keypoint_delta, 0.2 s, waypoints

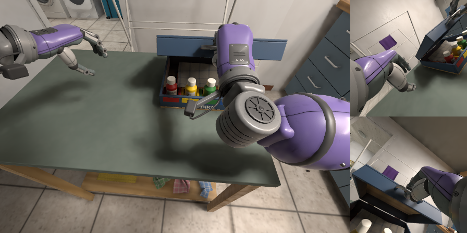R 104 182 354, 6 47 88, 3 -88 47, 0, tips 16 41 124, 21 51 124, 5 51 123, -13 53 121. L -216 231 370, 25 88 40, -47 47 -75, 44, tips 15 -17 125, 21 -76 125, 4 -76 126, -12 -77 121. Base. Head 5 52. Camera 397, 0 79 62, 100 0 0

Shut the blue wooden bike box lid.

R498520485500504498500496502t502515494i500493497m500499499r500498499 L500500499500499500500499500t500500500i500500500m500500500r500501500 B500500500 E501500
